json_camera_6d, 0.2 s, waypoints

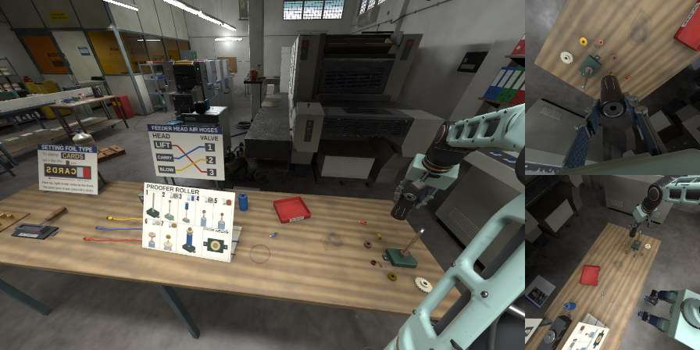R 519 84 622, 21 62 75, -78 -36 51, 48. Base. Camera 730, 0 -83 -56
{"arm": {"position": [0.519, 0.084, 0.622], "rotation": [-0.588, 0.696, -0.412, -0.781, -0.356, 0.513], "gripper": 0.048}, "base": [0.000, 0.000, 0.000]}

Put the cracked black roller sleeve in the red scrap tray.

{"arm": {"position": [0.473, 0.074, 0.650], "rotation": [-0.522, 0.723, -0.452, -0.833, -0.316, 0.455], "gripper": 0.039}, "base": [0.000, 0.000, 0.000]}
